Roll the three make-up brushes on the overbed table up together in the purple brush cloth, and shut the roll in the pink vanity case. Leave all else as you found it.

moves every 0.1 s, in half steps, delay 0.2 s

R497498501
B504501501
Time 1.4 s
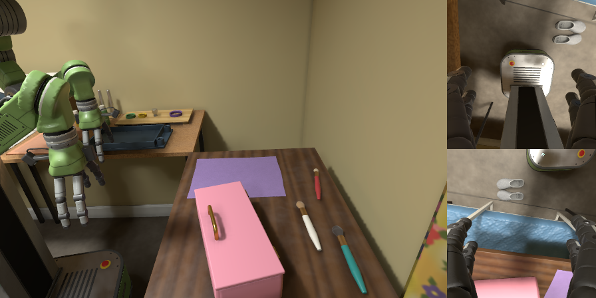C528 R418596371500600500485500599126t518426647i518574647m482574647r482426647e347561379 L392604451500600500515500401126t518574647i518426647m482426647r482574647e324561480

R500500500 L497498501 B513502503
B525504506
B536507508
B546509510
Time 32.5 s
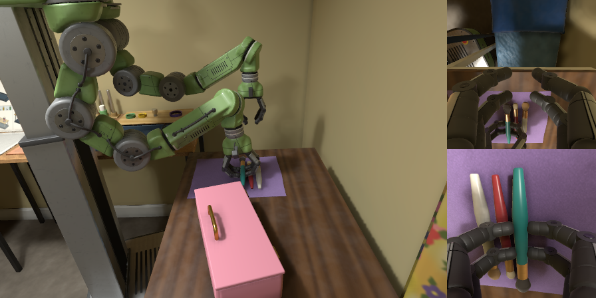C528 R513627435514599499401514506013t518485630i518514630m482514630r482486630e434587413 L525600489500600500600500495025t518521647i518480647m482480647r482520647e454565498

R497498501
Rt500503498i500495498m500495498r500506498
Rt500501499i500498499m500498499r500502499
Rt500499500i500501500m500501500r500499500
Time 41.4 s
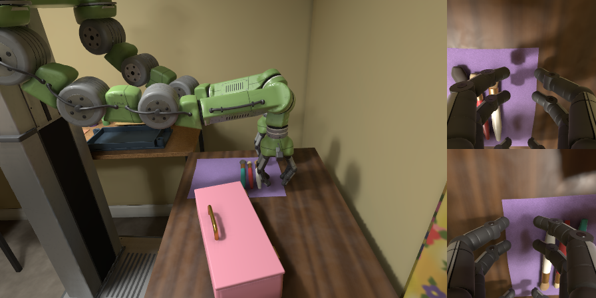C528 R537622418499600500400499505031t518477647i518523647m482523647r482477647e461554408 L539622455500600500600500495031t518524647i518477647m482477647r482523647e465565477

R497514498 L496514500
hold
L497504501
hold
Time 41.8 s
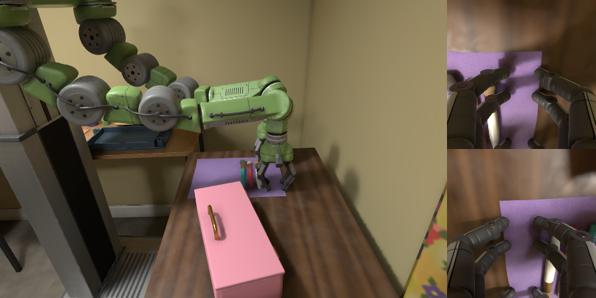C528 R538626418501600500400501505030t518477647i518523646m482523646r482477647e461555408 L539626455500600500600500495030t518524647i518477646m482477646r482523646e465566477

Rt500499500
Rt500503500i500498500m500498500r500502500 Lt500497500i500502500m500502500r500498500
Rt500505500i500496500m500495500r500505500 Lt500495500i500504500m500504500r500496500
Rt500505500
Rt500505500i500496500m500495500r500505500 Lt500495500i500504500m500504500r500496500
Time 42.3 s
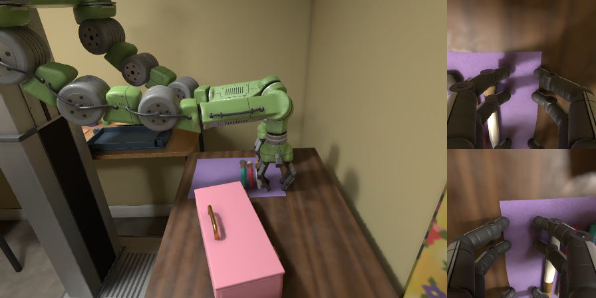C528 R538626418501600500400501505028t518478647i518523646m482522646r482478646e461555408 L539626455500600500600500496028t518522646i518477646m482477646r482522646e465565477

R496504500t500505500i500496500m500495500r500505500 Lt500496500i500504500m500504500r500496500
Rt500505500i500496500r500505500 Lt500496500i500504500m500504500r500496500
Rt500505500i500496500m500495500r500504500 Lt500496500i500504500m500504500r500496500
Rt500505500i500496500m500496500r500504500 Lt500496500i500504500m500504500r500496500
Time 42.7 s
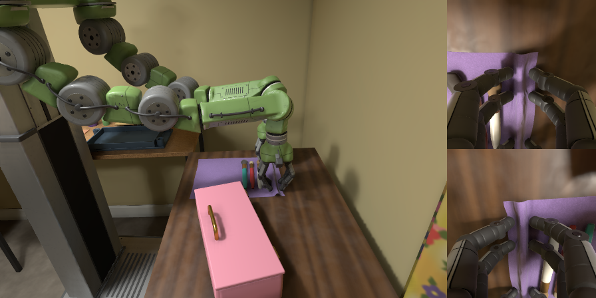C528 R538626418501600500400501505017t518485647i518518646m482517646r482484646e461555408 L539626455500600500600500496017t518516646i518482646m482482646r482517646e465565477

Rt500505500i500496500m500496500r500504500 Lt500496501i500504501m500504501r500496501
Rt500504500i500496500m500496500r500504500 Lt500496501i500504501m500504501r500496501
Rt500504500i500496500m500496500r500504500 Lt500496500i500504500m500504500r500496500
Rt500504500i500496500m500496500r500504500 Lt500494500i500505500m500505500r500495500
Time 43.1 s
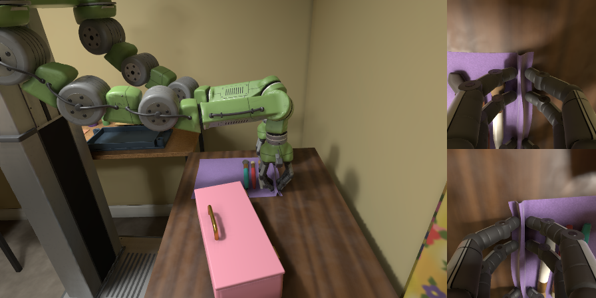C528 R538626418501600500400501505006t518491646i518513646m482512646r482489646e461555408 L539626455500600500600500496008t518511647i518487647m482487647r482513647e465565477

Rt500504500i500496500m500496500r500504500 Lt500495500i500505500m500505500r500495500
Rt500504500i500496500m500496500r500504500 Lt500495500i500505500m500505500r500495500
Rt500503500i500495500m500495500r500505500 Lt500499500i500506500m500505500r500495500
Rt500500499i500497500m500494500r500505500 Lt500499499i500501499m500506499r500494499
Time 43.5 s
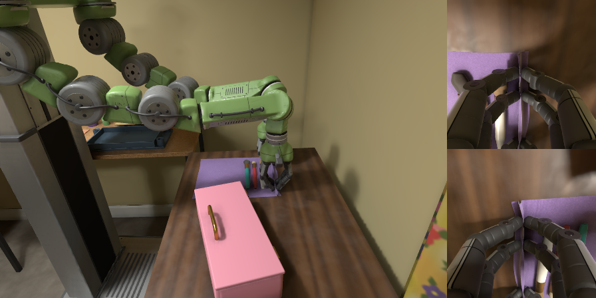C528 R538626418501600500400501505000t518494647i518511647m482509647r482492646e461555408 L539626455500600500600500496000t518506647i518490647m482491647r482508647e465565477

Rt500500499i500499499m500493499r500507499 Li500501499m500507499r500493499
Rt500507497i500491496m500491496r500509496 Lt500493497i500509496m500509496r500491496
Rt500517492i500478489m500477487r500523487 Lt500483492i500523489m500523488r500477488
Rt500525486i500466479m500465477r500534477 Lt500475486i500535479m500535477r500466477
Rt500527483i500462475m500462474r500537474 Lt500473483i500539474m500538473r500462473
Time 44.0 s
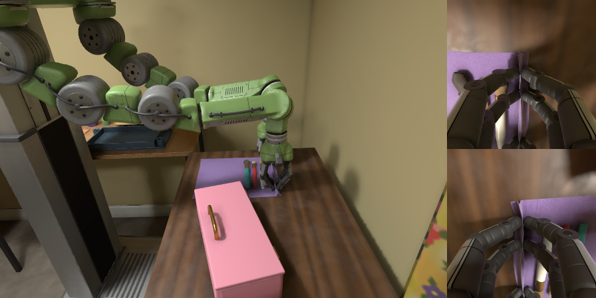C528 R538625418501600500400501505000t518494647i518510647m482508648r482493648e461555408 L539626455500600500600500496000t518506647i518490647m482492648r482507648e465565477

Li500539475
Lr500463474
hold
hold
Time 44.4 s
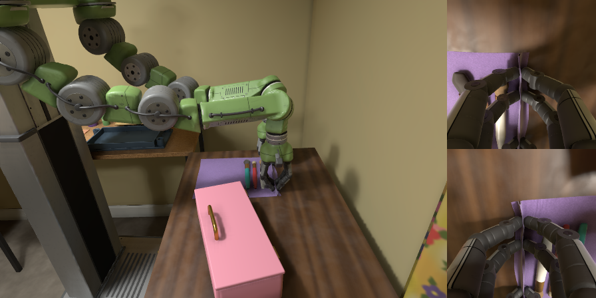C528 R538626418501600500400501505000t518495647i518510647m482508647r482493647e461555408 L539626455500600499600500496000t518506647i518490647m482493647r482507647e465565477

R494496499 L493494500
R488484500 L490484501
R486474501 L487474502
R482470499 L483470502
R477470500 L476470502
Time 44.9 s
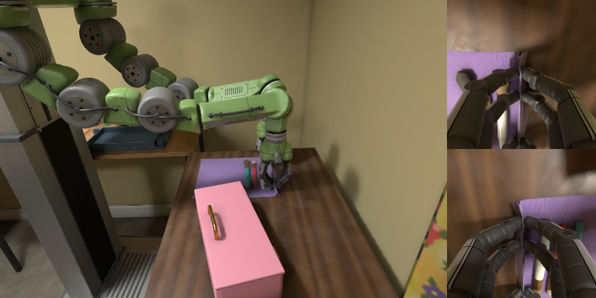C528 R537624418500600500400500505000t518495647i518510647m482508647r482493647e460556408 L538624455500600500600500495000t518506647i518491647m482493647r482507647e464566477

R474476501 L474474501
R482486499 L483484502
hold
R498498499
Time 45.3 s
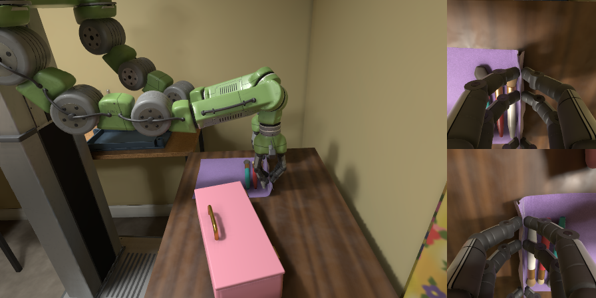C528 R532619418501600500400501505000t518495647i518510647m482508647r482493647e456558408 L534619456500600500600500495000t518506647i518491647m482493647r482507647e461569478

hold
hold
hold
Lm500537474
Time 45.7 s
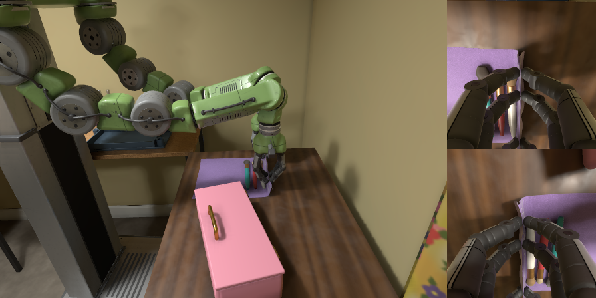C528 R533619418500600500400500505000t518495647i518510647m482508647r482493647e455558407 L534619456500600500600500495000t518506647i518491647m482493647r482507647e461569478

hold
hold
hold
hold
hold
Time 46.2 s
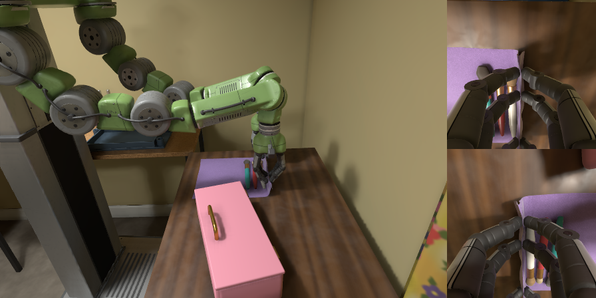C528 R532618418500600500400500505000t518495647i518510647m482508647r482493647e455558407 L534618456500600500600500495000t518506647i518491647m482493647r482507647e461569478

hold
hold
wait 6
R478494501 L478494501
R458492501 L460492502
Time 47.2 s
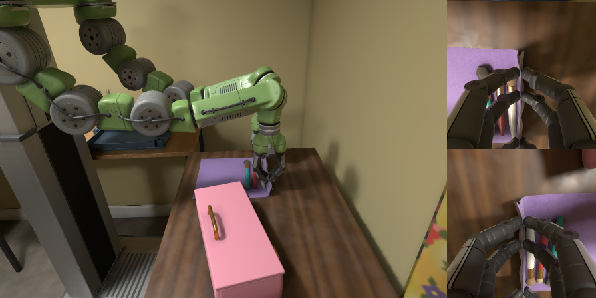C528 R532618418500600500400500505000t518495647i518510647m482508647r482493647e455558407 L534618456500600500600500495000t518506647i518491647m482493647r482507647e461569478

R448494502 L450494503
R451500502 L450498503
R455510502 L454508504
R460516502 L460516502
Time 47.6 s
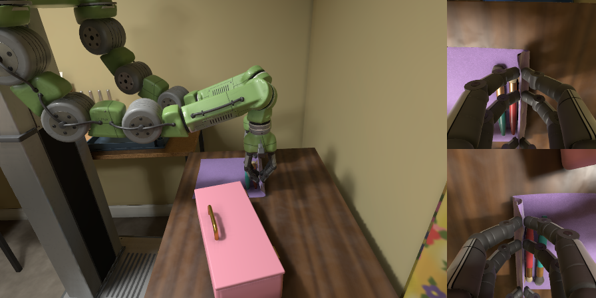C528 R526618419501600500400501505000t518495647i518510647m482508647r482493647e449563407 L528618456500600500600500495000t518506647i518491647m482493647r482507647e456574478

R465518501 L464518502
R468516500 L468516503
R479508500 L478510501
R491502499
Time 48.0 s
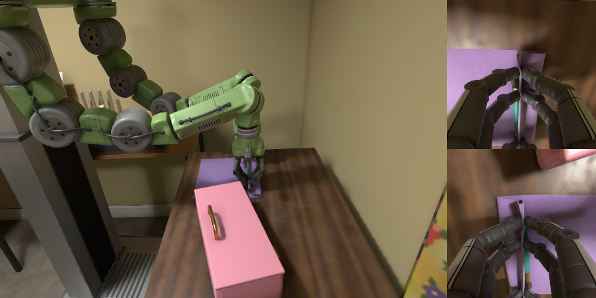C528 R517621419501600500400501505000t518495647i518510647m482508647r482493647e441568407 L519620456500600500600500495000t518506647i518491647m482493647r482507647e448579480

hold
hold
hold
hold
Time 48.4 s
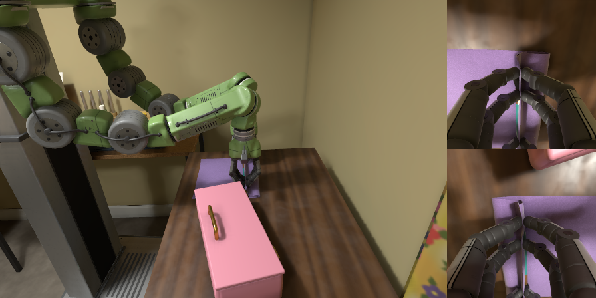C528 R515622419500600500400500505000t518495647i518510647m482508647r482493647e439570406 L517622456500600500600500495000t518506647i518491647m482493647r482507647e446581480

Rt500526484i500463476m500463475 Li500538476m500537475
Rt500517489i500473484m500474483r500526483 Lt500483489i500527483m500526483r500474483
Rt500497497i500495495m500496495r500503495 L497498501t500502497i500505495m500503495r500497495
Rt500483500i500511499m500513499r500485499 Lt500516499i500488499m500486499r500514499
Rt500482500i500515500m500517500r500482500 Lt500518500i500484500m500483500r500518500
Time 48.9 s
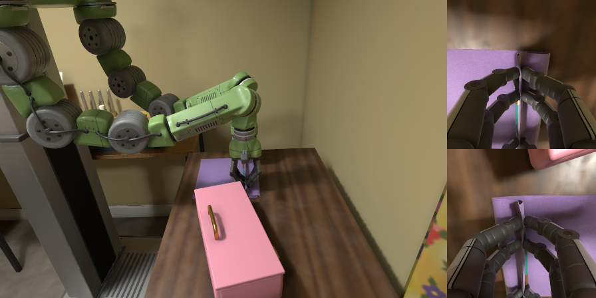C528 R515622419500600500400500505000t518495647i518510647m482508647r482493647e439570406 L517622456500600500600500495000t518506647i518491647m482493647r482507647e446581480

R497498501t500485501i500516502r500482501 Li500484502m500483501r500518501
Rt500495500i500507501m500507501r500492501 Lt500505501i500493501m500492501r500508501
Rr500499501 Lm500498501r500502501
R496498500 L496498500r500499500
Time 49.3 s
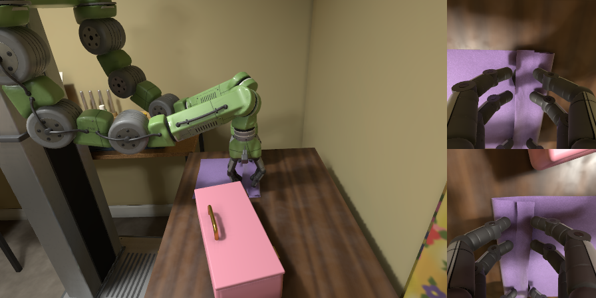C528 R515622419500600500400500505029t518477646i518522646m482522646r482478646e439570406 L517622457500600500600500495029t518523646i518478646m482478646r482522646e446581480

R483498502r500501500 L483498502t500499500m500501500
R468498503 L468498503r500499500
R460498502 L460498502
R460496502 L460496502
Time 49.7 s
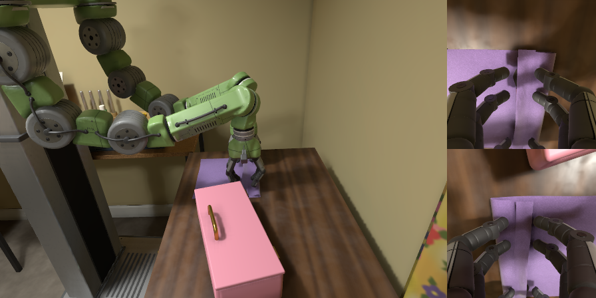C528 R515622419500600500400500505032t518476646i518524646m482524647r482476647e438570406 L516622456500600500600500495032t518524647i518476646m482476647r482524647e445581480

R457494503 L456494500
R451490502 L451490502
R435484502 L435484504
R421478505 L422478504
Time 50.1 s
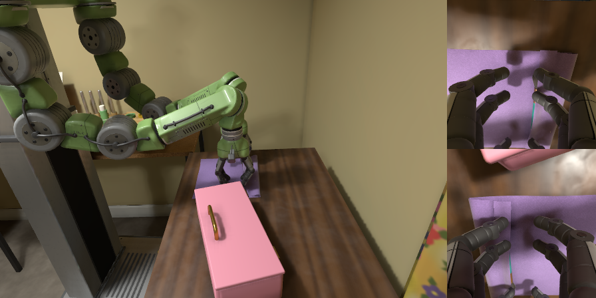C528 R507621419501600500400501505032t518476646i518524646m482524647r482476647e430573406 L508621457500600500600500496031t518523647i518476646m482476647r482524647e438584482

R418476506 L417476503
R424478505 L424478505
R441484503 L441482503
R458490501 L458490501
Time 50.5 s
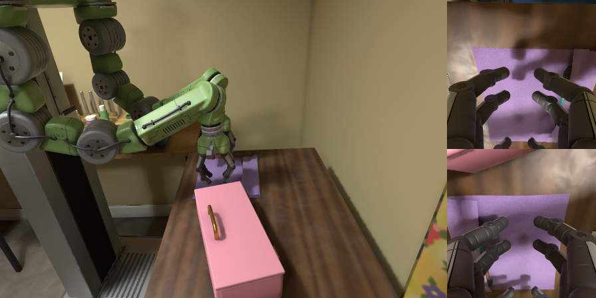C528 R493618420501600500400501505032t518476646i518524646m482524647r482476647e417575404 L494618457501600500600499495031t518523647i518476646m482476647r482524647e425583485

R479496500 L478496501
R493498500
hold
hold
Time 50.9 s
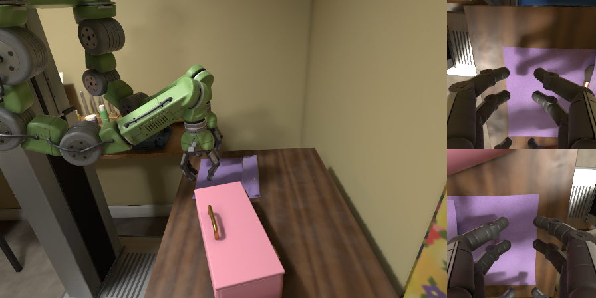C528 R481614420501600500400501505032t518476646i518524646m482524647r482476647e409574403 L482614458500600500600500495031t518523647i518476646m482476647r482524647e417580488

R497520501 L496518500
R496540500 L496538500e493516505
R497542501e497516498 L497542501e491514504
R498534499e498502499 L498536499e494512503
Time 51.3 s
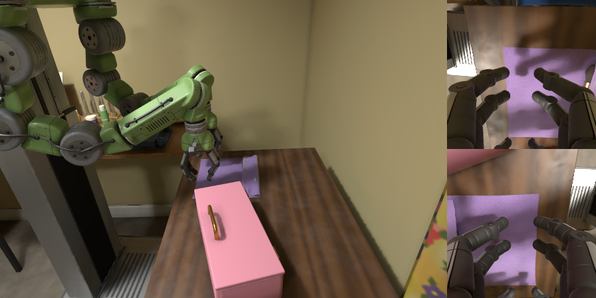C528 R481616420500600500400500505032t518476646i518524646m482524647r482476647e409575403 L482616458500600500600500495031t518523647i518476646m482476647r482524647e417581488

R498532499 L498532499
R497528501 L497528501
R497516501 L497516501
hold
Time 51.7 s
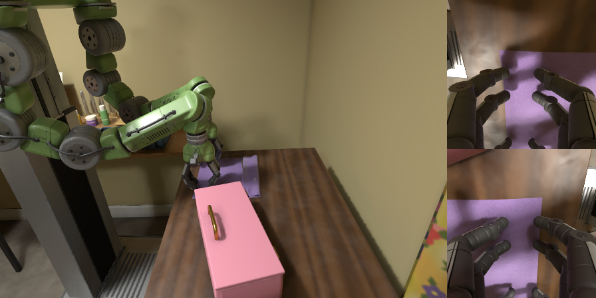C528 R481624420500600500400500505032t518476646i518524646m482524647r482476647e407577403 L482624458500600500600500495031t518523647i518476646m482476647r482524647e415584489

hold
hold
hold
Rt500504500i500496500m500496500r500505500 Lt500495500i500504500m500504500r500495500
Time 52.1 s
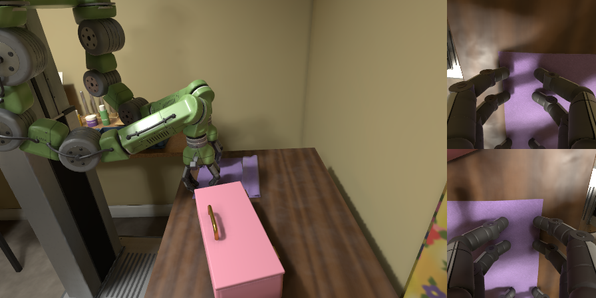C528 R481626420500600500400500505031t518476646i518523646m482523646r482476646e407578402 L482626458500600500600500495031t518523647i518476646m482477646r482523647e415585489

hold
Rt500504500m500496500 Lt500495500i500504500m500504500r500495500
Rt500504500i500496500m500496500r500505500 Lt500495500i500504500m500504500r500495500
Rt500504501i500497501m500496501 Lt500495500i500504500m500504500r500495500
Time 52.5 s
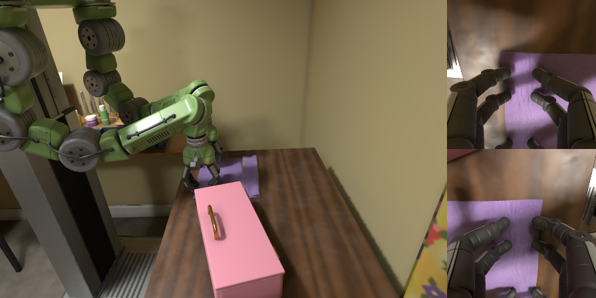C528 R481626420500600500400500505028t518478646i518522646m482522646r482478646e407578402 L482626458500600500600500495027t518521647i518478646m482478646r482521647e415585489

Rt500504501i500497501m500496501r500504501 Lt500495500i500504500m500504500r500495500
Rt500505500i500496500m500496500r500504500 Lt500495500i500504500m500504500r500495500
Rt500506500i500496500m500495500r500505500 Lt500495500i500504500m500504500r500496500
Rt500506500i500496500m500495500r500505500 Lt500495500m500504500r500496500
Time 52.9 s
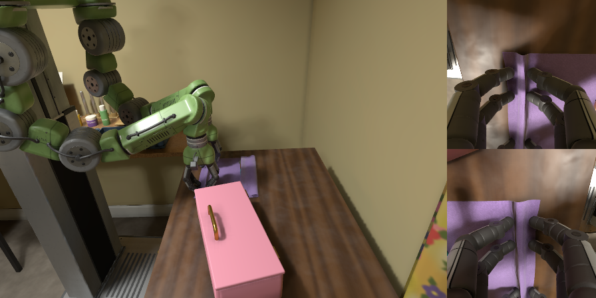C528 R481626420501600500400501505018t518484647i518517646m482516647r482484647e407578402 L482626458500600500600500495014t518514647i518483646m482483646r482515646e415585489

Rt500505500i500496500m500496500r500505500 Lt500496500i500504500m500504500r500496500
Rt500505500i500496500m500496500r500505500 Lt500496500m500504500r500496500
Rt500505500i500496500m500496500r500505500 Lt500496500i500504500r500496500
Rt500505500i500496500m500496500r500505500 Lt500496500m500504500r500495500
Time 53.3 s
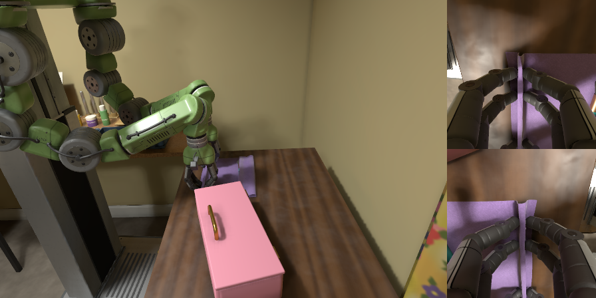C528 R481626420501600500400501505007t518490647i518513646m482511646r482489647e407578402 L482626458500600500600500495005t518508646i518487646m482488646r482510646e415585489

Rt500503500i500495500m500495500r500506500 Lt500495500i500504500r500495500
Rt500501499i500494500m500494500r500507499 Lt500495500i500505500m500505500r500499500
Ri500499499m500494499r500502499 Lt500497499m500501499
Rt500508497i500491496m500491496r500511495 Lt500496498i500504498m500504498r500496498
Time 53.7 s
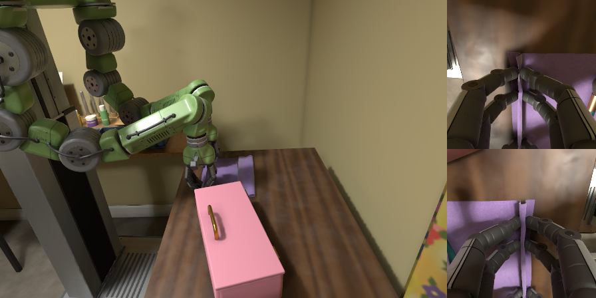C528 R481626420501600500400501505002t518493648i518511647m482509647r482492648e407578402 L482626458500600500600500495000t518505647i518489647m482489647r482508647e415585489

Rt500519491i500477488m500478487r500525486 Lt500487493i500517492m500517492r500481491
Rt500526485i500466479m500467478r500536476 Lt500478487i500529483m500529484r500469482
Rt500527483i500464477m500464476r500539474 Lt500472483i500538476m500537477r500463475
Rm500465476
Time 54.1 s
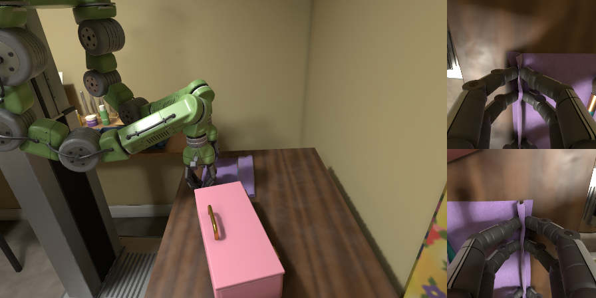C528 R481626420501600500400501505001t518493647i518510647m482507647r482492648e407578402 L482626458500600500600500495000t518505647i518489647m482489647r482508647e415585489

Lt500473483
hold
hold
hold
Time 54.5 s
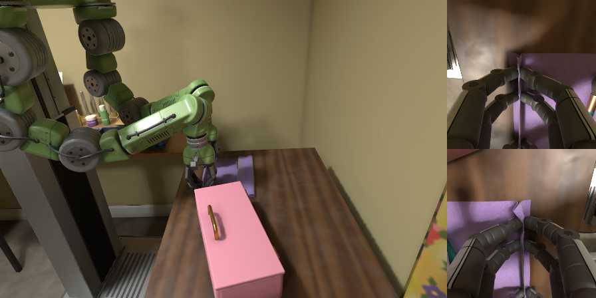C528 R481626420501600500400501505000t518495647i518510646m482507646r482492647e407578402 L482626458500600500600500495000t518504647i518489647m482490646r482505646e415585489

hold
hold
hold
hold
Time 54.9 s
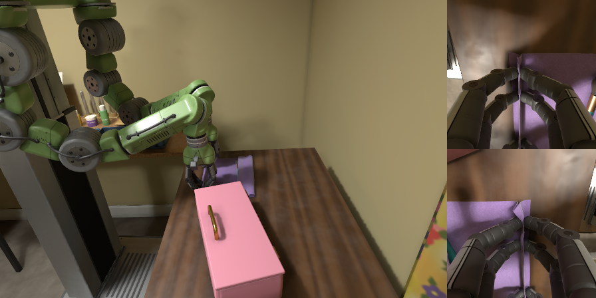C528 R481626420501600500400501505000t518495647i518510646m482507646r482492647e407578402 L482626458500600500600500495000t518504647i518489647m482490646r482505646e415585489

R500492500e508508502 L500490500
R504478500e514502504 L504476500
R512466500 L512466500
R514462499 L514462499
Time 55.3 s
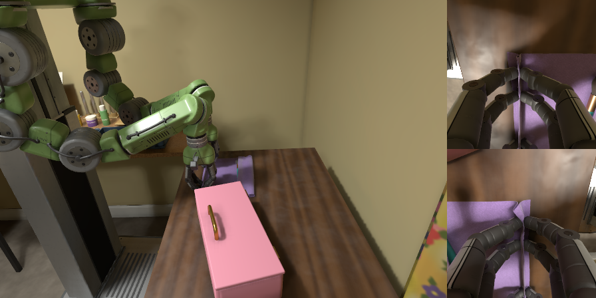C528 R481625420500600500400500505000t518495647i518510646m482507646r482492647e407579403 L482625458500600500600500495000t518504647i518489647m482490646r482505646e415585489

R518460497 L519458499
R522458499 L521458500
R514472499 L513474501
hold
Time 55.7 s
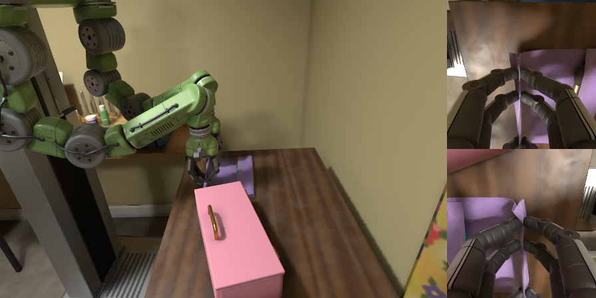C528 R484618420500600500400500505000t518495647i518510646m482507646r482492647e412576403 L486618458500600500600500495000t518504647i518489647m482490646r482505646e419579487

hold
hold
R510480499 L512480500
R526460499 L528460500
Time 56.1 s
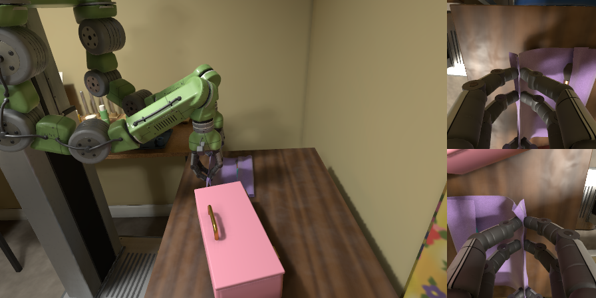C528 R486614420500600500400500505000t518495647i518510646m482507646r482492647e414573404 L488614458500600500600500495000t518504647i518489647m482490646r482505646e421577487

R545446498 L545446498
R558446496 L557446498
R569454496 L568452498
R576466495 L578466496
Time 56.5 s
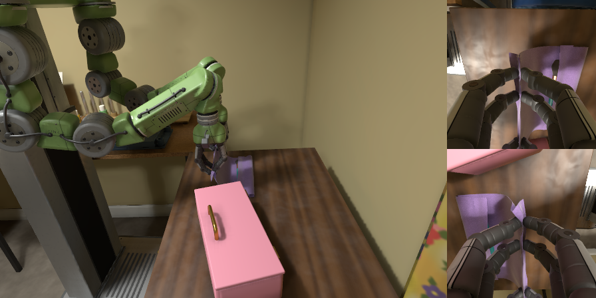C528 R492608420500600500400500505000t518495647i518510646m482507646r482492647e420568405 L493608457500600500600500495000t518504647i518489647m482490646r482505646e427571485

R582484494e573452505 L583486497
R584502495 L584502498
R580522497 L578520496
R574536496 L571536497
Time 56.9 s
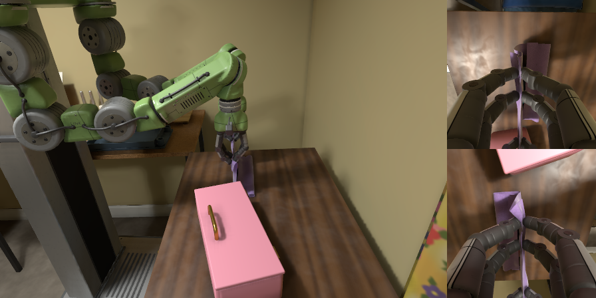C528 R506601419500600500400500505000t518495647i518510646m482507646r482492647e435558406 L507600457499600500600501495000t518504647i518489647m482490646r482505646e442563481

R559544497 L559546497
R543550497 L545550498
R532556497 L533554498
R526558499 L526558499
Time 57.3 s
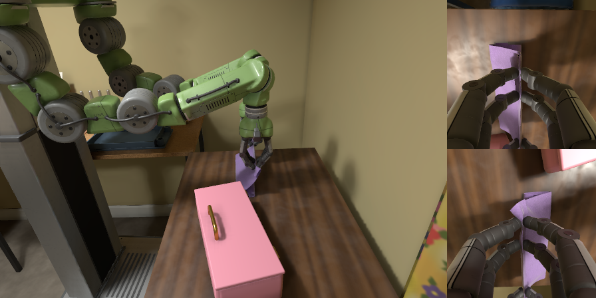C528 R524607419499600500400499505000t518495647i518510646m482507646r482492647e449556407 L526607456499600500600501495000t518504647i518489647m482490646r482505646e455564478

R522554499 L519552499
R514544499 L514542499
R507524500 L507524500
R500508500
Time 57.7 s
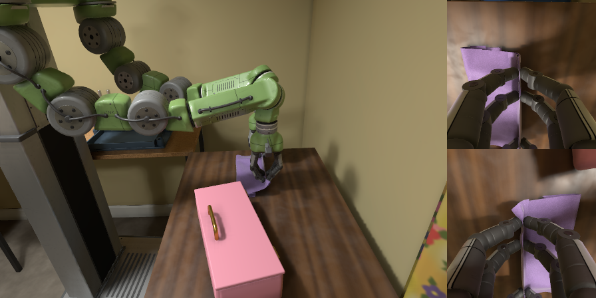C528 R531619418499600500400499505000t518495647i518510646m482507646r482492647e454558407 L532619456499600500600501495000t518504647i518489647m482490646r482505646e459565478

L497500501
hold
hold
Rt500526484i500465478r500537475 Li500537477m500536477r500466477
